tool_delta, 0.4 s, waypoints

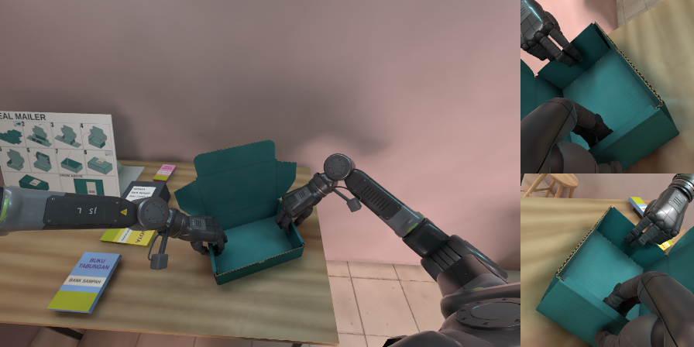R 99 561 375, -8 100 -2, -94 -8 -33, 7, tips 15 44 122, 24 66 124, 6 66 124, -10 44 57, -22 42 51. L -132 569 299, 0 100 1, -95 0 -31, 4, tips 15 -39 124, 24 -59 124, 6 -58 124, -10 -44 56, -22 -42 50. Base. Camera 612, 0 68 73, 100 0 0

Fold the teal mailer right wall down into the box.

R500499502485500501493t503524488i499490497m500491496r500500500l500500500 L503500508500501500496t502481493i499505498m499506498r500500501l501500501 B500500500
